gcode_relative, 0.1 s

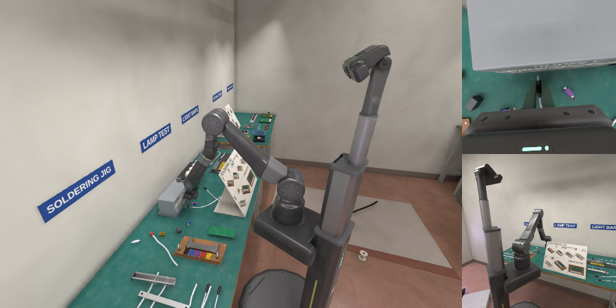R 592 215 828, 30 17 -94, 49 -87 1, 10. Base. Camera -329 799 1666, 62 -65 -43, -73 -69 -1

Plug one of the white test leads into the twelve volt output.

G91 G1 X3.0 Y2.8 Z1.1 A0.0 B0.4 C0.0 S0.1
